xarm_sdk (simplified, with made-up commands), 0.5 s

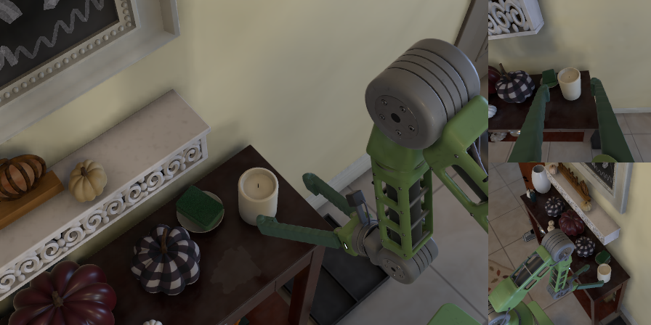R 642 -32 899, 83 -5 -55, -5 -100 0, 116. Camera 274 494 2125, 35 -38 -86, -74 -67 -1
arm.set_servo_cartesian([642.2, -32.1, 898.6, 179.9, -56.5, -3.0])
arm.set_gripper_position(707)

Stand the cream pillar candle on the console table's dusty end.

arm.set_servo_cartesian([629.7, -30.8, 908.5, 179.9, -56.7, -3.0])
